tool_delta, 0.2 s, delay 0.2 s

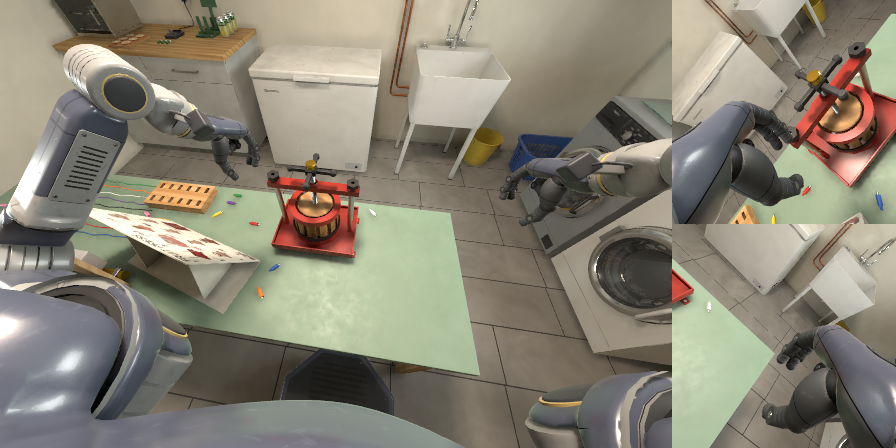R 357 337 286, 0 100 -1, -2 1 100, 51, tips 15 14 125, 23 80 126, 7 80 126, -10 40 66, -22 39 60. L -208 331 395, 1 100 -1, -51 0 -86, 38, tips 15 -20 125, 24 -74 125, 6 -74 125, -10 -40 66, -22 -39 60. Base. Camera 1470, 0 81 59, 100 0 0

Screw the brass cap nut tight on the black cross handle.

R500500500500500500501t500500500m500500500r500500499l500500500 L485525507500500477499t500500500i501500500m500500500r500500499l500500499 B500500500
